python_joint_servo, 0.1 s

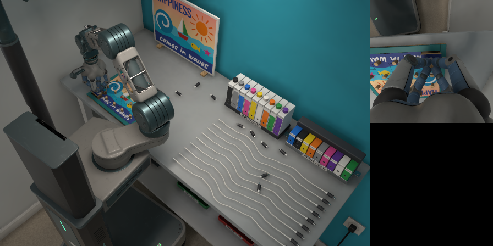R joints 30 -106 36 92 0 52 40, 306 336 54, 0 0 -100, 81 58 0, 7, tips 0 -13 157, 14 0 157, 0 13 157, -12 0 157. Torso joints 561. Base. Camera -429 -682 1270, 51 37 -77, 60 -80 1
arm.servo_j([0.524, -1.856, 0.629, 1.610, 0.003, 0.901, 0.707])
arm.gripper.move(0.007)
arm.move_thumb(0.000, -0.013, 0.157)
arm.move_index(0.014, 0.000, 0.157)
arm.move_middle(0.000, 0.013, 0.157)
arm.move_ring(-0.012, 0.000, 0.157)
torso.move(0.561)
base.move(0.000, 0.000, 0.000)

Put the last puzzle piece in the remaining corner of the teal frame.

arm.servo_j([0.535, -1.863, 0.643, 1.604, 0.001, 0.892, 0.706])
arm.gripper.move(0.000)
arm.move_thumb(0.000, -0.005, 0.152)
arm.move_index(0.000, 0.000, 0.149)
arm.move_middle(0.000, -0.002, 0.149)
arm.move_ring(0.001, 0.000, 0.149)
